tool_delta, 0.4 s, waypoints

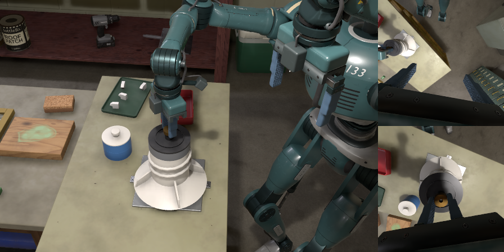R -41 782 825, 1 100 0, 47 -1 -88, 28. L 194 470 575, 0 100 0, 52 0 -86, 110. Base. Camera 1002, 1 68 73, 100 -1 0

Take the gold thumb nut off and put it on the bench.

R500499497500500428472 L500499500 B500500500
